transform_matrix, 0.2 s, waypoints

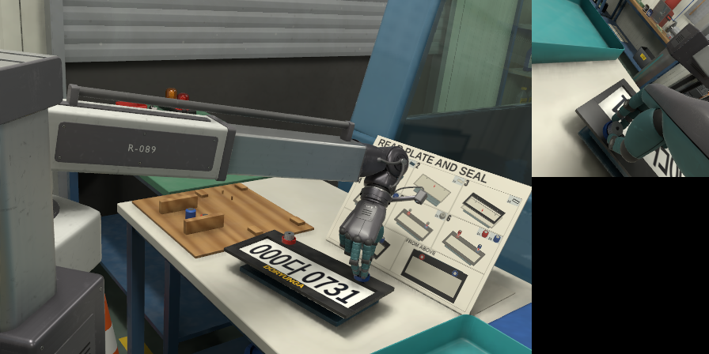R 450 -537 878, 0 0 -100, -96 28 0, 17, tips 16 31 122, 24 64 123, 6 62 122, -7 28 65, -17 31 56. Base. Camera -648 -539 1444, 92 19 -34, 22 -97 8
matrix: -0.283 -0.959 0.003 0.450 -0.959 0.283 0.004 -0.537 -0.005 -0.002 -1.000 0.878; gripper: 0.017; thumb: 0.016 0.031 0.122; index: 0.024 0.064 0.123; middle: 0.006 0.062 0.122; ring: -0.007 0.028 0.065; little: -0.017 0.031 0.056
base: 0.000 0.000 0.000

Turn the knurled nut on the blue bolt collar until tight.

matrix: -0.088 -0.996 0.003 0.451 -0.996 0.088 0.006 -0.537 -0.007 -0.002 -1.000 0.878; gripper: 0.018; thumb: 0.016 0.030 0.121; index: 0.024 0.065 0.123; middle: 0.006 0.064 0.122; ring: -0.008 0.028 0.064; little: -0.017 0.031 0.057
